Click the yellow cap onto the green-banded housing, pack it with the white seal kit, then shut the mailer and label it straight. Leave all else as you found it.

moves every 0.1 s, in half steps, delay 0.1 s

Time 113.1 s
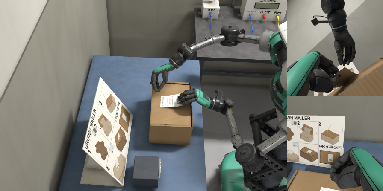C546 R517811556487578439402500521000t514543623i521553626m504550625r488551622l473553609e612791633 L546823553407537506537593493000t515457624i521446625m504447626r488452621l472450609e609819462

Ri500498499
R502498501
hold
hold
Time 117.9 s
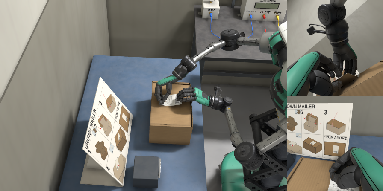C546 R522824549488579440402500519000t514543623i521553626m504550625r488547619l475551609e613796632 L545823555408538507538593499014t515467624i522439625m504438625r488438621l472436609e609820465

Ri500497499
Rt500502500 L504500500
Lt500501500
hold
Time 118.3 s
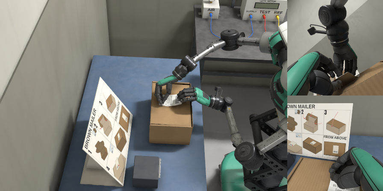C546 R522824549488579440402500519000t514544623i522553626m504550625r488547619l475551609e613796632 L546823555408538507538593499013t515466625i522439625m504438625r488438621l472436609e609820465

R500514500
Rm500499500
hold
hold
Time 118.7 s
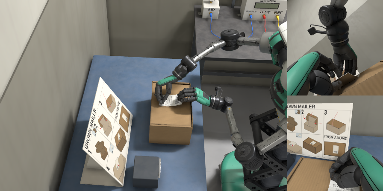C546 R522824549488579440402500519000t514544623i522553626m504550625r488547619l475551609e613796632 L546823555408538507538593499014t515468625i522439625m504438625r488438621l472436609e609820465

hold
hold
L497502501
Ri500498499
Rt500501499
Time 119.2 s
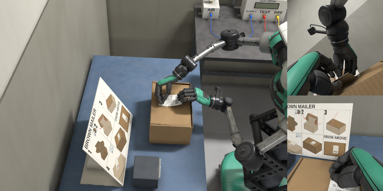C546 R522824549488579440402500519000t514544623i522553626m504550625r488547619l475551609e613796632 L546823555408538507538593499014t515468625i522439625m504438625r488438621l472436609e609820465

hold
Ri499498499
L503500499
L509500500
L527496499499500493500t500506500i499494500m500495500r500495500l501494500
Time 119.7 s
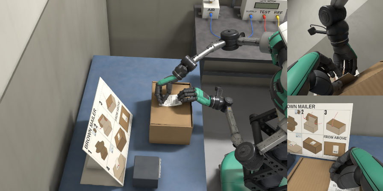C546 R522824549488579440402500519000t514543623i521553625m504549625r488547619l475551609e613796632 L547823555408538507538593499014t515468625i522439625m504438625r488438621l472436609e609821465

L550488496498500481500t500509500i499491500m500492500r500492500l501491500e504502491
L557482495498500471500t500505500i500495500m500496500r500495500l500495500e504500491
L548480496497500468500t500507500i500493500m500494500r500493500l500494500e502500496
L537480497498500466500t500510500i500490500m500490500r500490500l500490500e500500504
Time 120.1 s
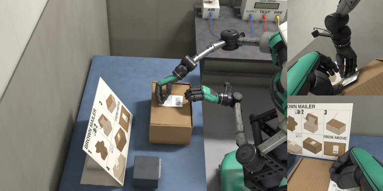C546 R522824549488579440402500519000t514543623i521553625m504549625r488547619l475551609e613796632 L558820554416554506554584497029t515475625i521431625m504431625r488431621l472429609e610821463

L528480497498500466500t500512500i500488500m500488500r500488500l500488500e495500511
L521478498498500466500i500492500
L518478499496500465500
R500516500 L515482500497500472500
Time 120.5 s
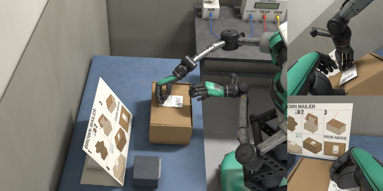C546 R522824549488579440402500519000t514543623i521553625m504549625r488547619l475551609e613796632 L564817553430571505571570496051t515486625i521420625m504420625r488419621l472417609e609821465

L507492499
R500514500
hold
hold
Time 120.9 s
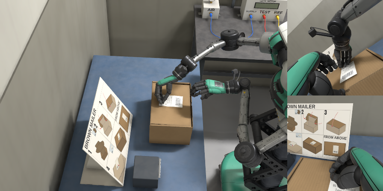C546 R522824549488579440402500519000t514543623i521553625m504549625r488547619l475551609e613796632 L566816553436577505577564495052t515487625i521420625m504420625r488419621l472417609e609821467

Lt501500500i500499500
Lt519490500i501488500m500494501r500499500
Lt544469492i502466494m500475502r499488500l499496499
Lt553446475i504453484m500452495r497468497l495487496
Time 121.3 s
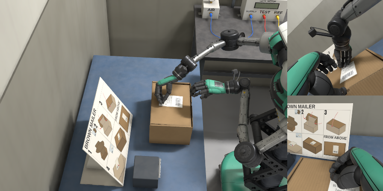C546 R522824549488579440402500519000t514543623i521553625m504549625r488547619l475551609e613796632 L566816553436577505577564495053t526482625i521412625m504416626r488418621l472417609e609821467

Lt533433459i504457478m500445484r496449485l491471486
Lt497435455i504471479m501455476r496456482l491471483
Lt488461471i502485487r498475485l493476482
Lt486482488i501492492m500489490r499490492l496487488
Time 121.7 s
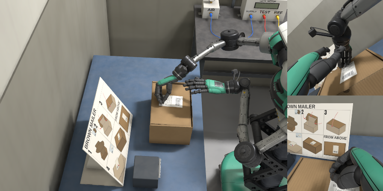C546 R522824549488579440402500519000t514543623i521553625m504549625r488547619l475551609e613796632 L566816553436577505577564495030t564400575i527360600m504351606r483363605l462384592e609821467

Lt492496499m500496496r499492492
R501508503 L495502502500500496500l499498497
R503484508 L487510505499500484500t499500501
R507458523t500501500m500501500l498502500 L478520510498500471500t499499500
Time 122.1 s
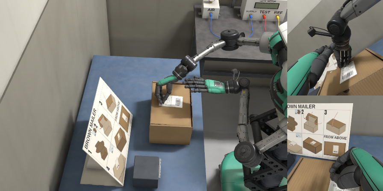C546 R522824549489579440402500519000t514543623i521553625m504549625r488549621l473552609e613796632 L564817553440580504580560495030t557397574i527356597m504347602r482355598l460378586e608821468

R520448549497504501500t499493502i500506501m500509501r499510502l498508501 L473522512498500466500t498499500
R537462572497510501500t499478502i501517501m499521501r499521501l498518502 L474522513498500466500t499499500
R547474585496512500500t499470501i501525500m500528500r500523501l500527500e560486571 L473524510498500466500e492494523
R549476590496512500500t500477500i500520500r501521499e569482571 L469526510499500469500
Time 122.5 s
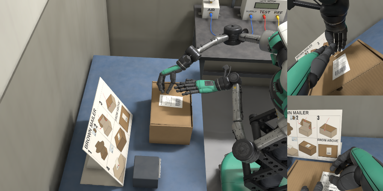C546 R528815563484578439403500525028t514525625i522568626m503568626r487569623l471570611e622793644 L559822556463593502593537494030t556396574i527356597m504347602r482355598l460378585e607821473

R550478593496510500500t501488499i499513499m501512499e575480567 L464532508499500478500t499500500
R550480593496510500500r500506499l500505499e579480563 L458538505501500489500
R550480593496512500500t501499500e581478554 L452544504500500496500
R548480592496512500500e587470551 L452546504
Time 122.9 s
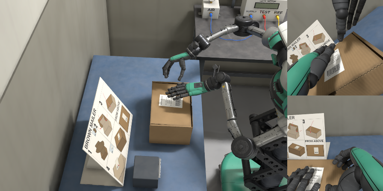C546 R537811580479576438405500532052t514513624i521580625m504580625r488580622l472582609e634790654 L552829557473596502596527494030t555396574i527356597m504347602r482355598l460378585e607821475

R550480593496512500500 L464544501
R550478593496512500500 L480544500
R550478593496512500500 L491540500
R548478592496510500500 L496536500
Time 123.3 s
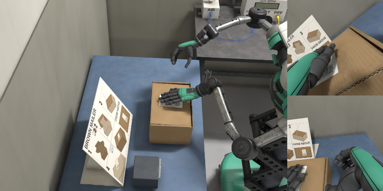C546 R547806600472574438409500541052t515513624i521581625m504580625r487581622l472583609e653783664 L545839558474596502596526494030t555396574i527356597m504347602r482355598l460378585e608822475

R548478592497510501500 L498524499
R543482584497510501500 Li500500499
R523490550
R504496515498502499500 Li500502502m500504505
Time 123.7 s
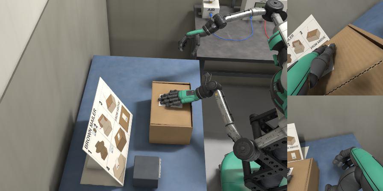C546 R557802618467572439412500548052t515513624i521581625m504580625r487581622l472583609e672774667 L545841558471596502595529494032t555396574i527355594m504344598r482353595l460378585e609823475

R496500500 Lm500505506
Lr501503503
Li500502503m501506507
Li500503504m501506507r501504504
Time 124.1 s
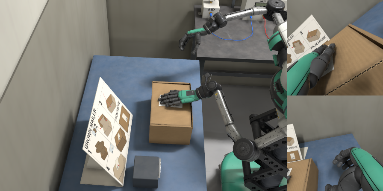C546 R557802619467572439412501548052t515513624i521581625m504580625r487581622l472583609e674773667 L545841558470595502595530494032t555396574i527355595m504344598r482354595l460378585e609823475

R497502501 Lm501507508
R496502500 Li500503504r500503504
R496502498 Li500503504m500508509r500503504
Li500503503
Li500502502m500508509r500504504
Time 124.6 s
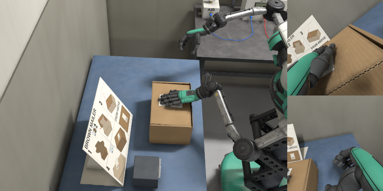C546 R557802619467572439412501548052t515513624i521581625m504580625r487581622l472583609e674773667 L545841558470595502595530494031t555396574i527356596m504345600r482355597l460378585e609823475

L501512498
L503514497i500503503m500508509
L503518497499500488500m500509509
L508520497m500509510r500503504
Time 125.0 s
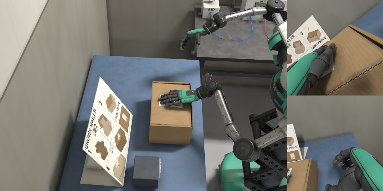C546 R557802619467572439412501548052t515513624i521581625m504580625r487581622l472583609e674773667 L545841558470595502595530494031t555396574i527356596m504345600r482355597l460378585e609823475

L513522495499500488500r500504505
L522522495m500511511
L535518496499500488500i499505505m500511512
R500500500 L544518496i499505506m500512513
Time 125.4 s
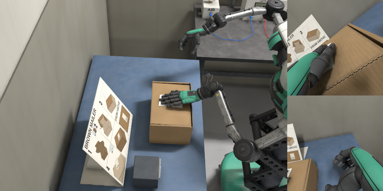C546 R556802619467572439412501548052t515513624i521581625m504580625r487581622l472583609e674773667 L547841557471596502595529493032t555396574i527355594m505343598r482353595l460378585e610824474

L546518497m500513514r500506507
L546518497m500514515e508506493
L546518497i500506507m500515515r500506507
L546518495
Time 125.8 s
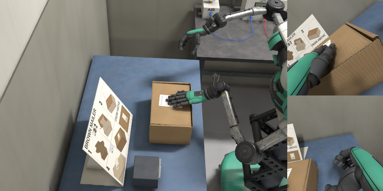C546 R556802619467572439412501548052t515513624i521581625m504580625r487581622l472583609e674773667 L555841557471596502595529493031t555396574i526355595m505344599r482354596l460378585e611826472

L546518495i500506506m500515515
L546518497m499515515r500507507
L546518497m499516515
L543518498r500505505
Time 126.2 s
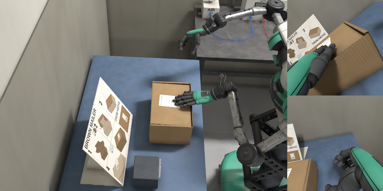C546 R556802619467572439412501548052t515513624i521581625m504580625r487581622l472583609e674773667 L564841556471596502595529494030t555396574i527357597m504346601r482355598l460378585e614828471

L537518497i500505505r501505505
L528518497i500505505
L521518498m500515515
Li500504505
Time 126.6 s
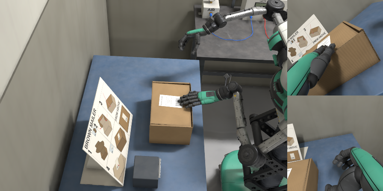C546 R556802619467572439412501548052t515513624i521581625m504580625r487581622l472583609e674773667 L569841556471596502595529494029t555396574i527358598m504346601r483356598l460378585e615829471

L512518499m500516515
Lm500515514
Li500504504r500504504
Lm500516515
L507498499
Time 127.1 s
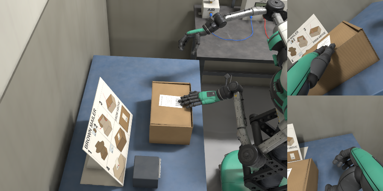C546 R556802619467572439412501548052t515513624i521581625m504580625r487581622l472583609e674773667 L569841556471596502596529494030t555396574i527357597m504346601r483356598l460378585e615829471

L506468496m501517515e484488510
L504444482r499504504e479480502
L503432460i500498498m500513510r499498498
L505428436i500496496m500494496r500496496
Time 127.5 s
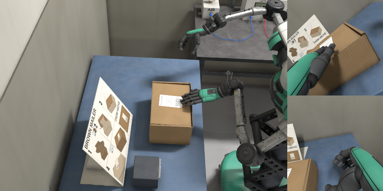C546 R556802619467572439412501548052t515513624i521581625m504580625r487581622l472583609e674773667 L570835554474597502596526493021t555396574i527361601m505360614r483360602l460378585e613827471

L507430422m500488491
L506434415m500489490
L506434415498500499500i500499499m500493493r500499499
L507450437m500495494
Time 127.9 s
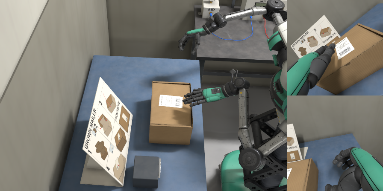C546 R556802619467572439412501548052t515513624i521581625m504580625r487581622l472583609e674773667 L571821539476597502597525493027t556396574i527357597m505352608r483356598l460378585e613823461

L504478471
L501496494
Lm500499499
hold
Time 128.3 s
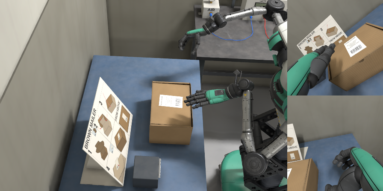C546 R556802619467572439412501548052t515513624i521581625m504580625r487581622l472583609e674773667 L572814530476597502597524493029t555396574i527356597m505347602r482355597l460378585e614821456

hold
hold
hold
hold
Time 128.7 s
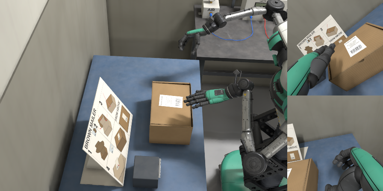C546 R556802619467572439412501548052t515513624i521581625m504580625r487581622l472583609e674773667 L572814531476597501597524493030t555396574i527356597m505347602r482355597l460378585e613821456

hold
hold
hold
hold
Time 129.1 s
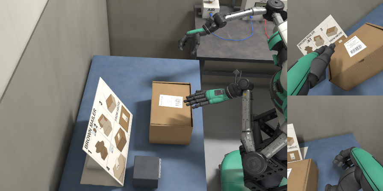C546 R556802619467572439412501548052t515513624i521581625m504580625r487581622l472583609e674773667 L572814531476597501597524493030t555396574i527356597m505347602r482355597l460378585e613821456

done
